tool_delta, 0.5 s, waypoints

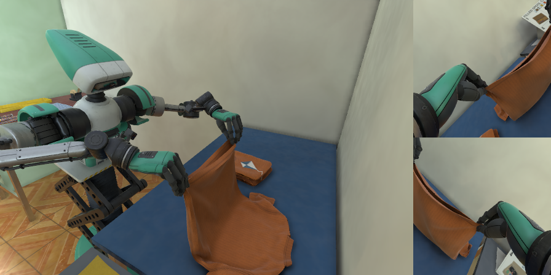R -60 335 442, 52 85 -6, 84 -53 -10, 0, tips 16 42 125, 22 55 127, 3 45 125, -12 47 122, -27 49 109. L 99 336 717, 33 85 -41, -52 52 68, 0, tips 15 -43 124, 22 -50 126, 5 -50 126, -12 -47 122, -28 -49 109. Base. Camera 585, 0 41 91, 100 -1 0

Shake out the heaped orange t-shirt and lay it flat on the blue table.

R515443512513504492500t507546470i496470485m502488493r500501500l500500500 L520560522486504508500t507456470i496527484m500515491r500499500 B500500500
